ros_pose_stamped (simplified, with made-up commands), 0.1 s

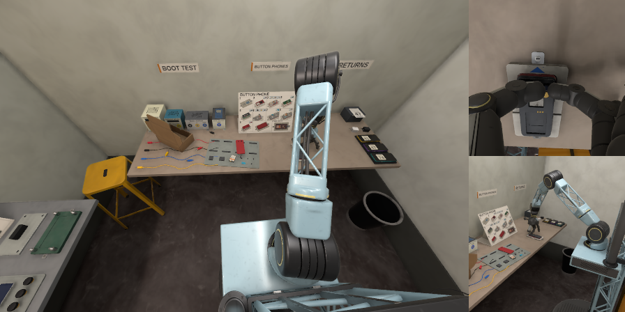R 702 -337 824, 1 1 -100, -6 -100 -1, 2, tips 0 -14 158, 30 114 166, 0 11 160, -30 110 168. Camera 15 196 1640, 61 -6 -79, -9 -100 0
pose: {position: {x: 0.7016, y: -0.3368, z: 0.8236}, orientation: {x: -1.000, y: 0.028, z: -0.004, w: 0.006}}
gripper: {position: 0.0019}
thumb: {thumb_x: 0.0000, thumb_y: -0.0142, thumb_z: 0.1579}
index: {index_x: 0.0303, index_y: 0.1136, index_z: 0.1662}
middle: {middle_x: 0.0000, middle_y: 0.0109, middle_z: 0.1599}
ring: {ring_x: -0.0303, ring_y: 0.1100, ring_z: 0.1678}

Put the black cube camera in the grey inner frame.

pose: {position: {x: 0.7017, y: -0.3369, z: 0.8254}, orientation: {x: -1.000, y: 0.028, z: -0.004, w: 0.006}}
gripper: {position: 0.0038}
thumb: {thumb_x: 0.0000, thumb_y: -0.0152, thumb_z: 0.1578}
index: {index_x: 0.0303, index_y: 0.1140, index_z: 0.1659}
middle: {middle_x: 0.0000, middle_y: 0.0120, middle_z: 0.1600}
ring: {ring_x: -0.0303, ring_y: 0.1101, ring_z: 0.1678}
